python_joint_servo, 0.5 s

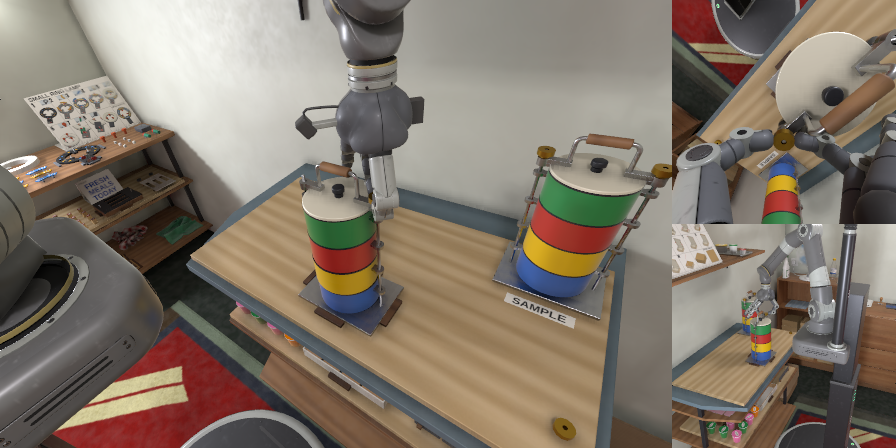R joints 43 17 20 119 -22 53 -74, 465 -188 291, 0 0 -100, 74 68 0, 23, tips 0 -24 158, 30 123 158, 0 22 160, -30 123 158. Torso joints 866. Base. Camera 115 -411 582, 58 52 -62, 60 -79 -11
arm.servo_j([0.747, 0.289, 0.353, 2.086, -0.384, 0.924, -1.295])
arm.gripper.move(0.023)
arm.move_thumb(0.000, -0.024, 0.158)
arm.move_index(0.030, 0.123, 0.158)
arm.move_middle(0.000, 0.022, 0.160)
arm.move_ring(-0.030, 0.123, 0.158)
torso.move(0.866)
base.move(0.000, 0.000, 0.000)

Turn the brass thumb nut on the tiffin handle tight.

arm.servo_j([0.593, 0.280, 0.176, 2.083, -0.307, 0.918, -0.392])
arm.gripper.move(0.004)
arm.move_thumb(0.000, -0.015, 0.153)
arm.move_index(0.030, 0.110, 0.168)
arm.move_middle(0.000, 0.008, 0.153)
arm.move_ring(-0.030, 0.111, 0.168)
